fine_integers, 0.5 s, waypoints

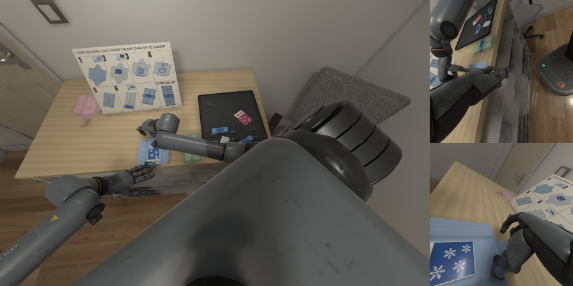R 582 -16 869, 13 14 -98, 91 38 18, 33, tips 17 12 111, 27 81 113, 6 44 75, -13 40 66. L 391 169 904, 6 27 -96, -16 95 26, 47, tips 71 -87 87, 34 -146 93, 6 -156 98, -22 -148 93. Base. Camera 99 -38 1528, 36 -28 -89, -61 -79 0
58174,-1561,86921,17071,25858,3008,3333,1727,1234,11085,2698,8064,11250,560,4370,7482,-1309,3999,6636,39096,16927,90381,-2325,30279,4102,4710,7085,-8721,8662,3374,-14596,9269,560,-15567,9845,-2229,-14788,9274,0,0,0

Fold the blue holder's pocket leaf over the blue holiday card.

58168,-1591,86666,17058,25859,2990,3458,1774,1177,11084,2685,8069,11245,560,4371,7410,-1328,3997,6647,43569,15257,90234,-2346,30298,4103,4748,7085,-8726,8658,3376,-14501,9366,560,-15658,9675,-2229,-14688,9275,1,0,-10
